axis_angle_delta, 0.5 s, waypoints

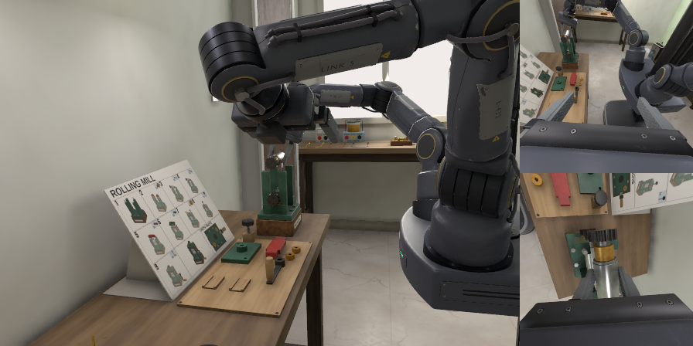R 556 -312 243, 35 0 -94, 94 -1 35, 39. L 358 349 389, -15 -87 -47, -99 16 2, 110. Base. Camera 232 996 459, 28 -94 -19, -96 -27 -5

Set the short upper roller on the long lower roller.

right position: 0.0 0.1 -2.5; rotation: 0.03 -1.00 0.00 0.6; gripper: 3.0
left position: 0.0 0.0 0.0; rotation: -0.82 -0.58 0.01 0.1
base: 0.0 0.0 0.0
